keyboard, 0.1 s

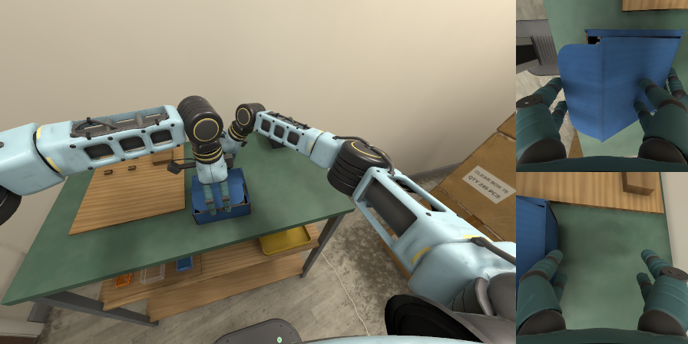R -145 459 502, -57 81 10, -20 -26 94, 103, tips 19 -60 132, 19 59 131, -19 60 131, -19 -59 131. L -106 406 310, -1 100 4, -22 -4 97, 97, tips 19 56 131, 19 -58 131, -19 -57 131, -19 56 131. Base. Head -15 47. Camera 521, 0 73 68, 100 0 0

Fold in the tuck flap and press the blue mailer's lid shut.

L> a1 f2 w3 i1 x2 index 0 1 0
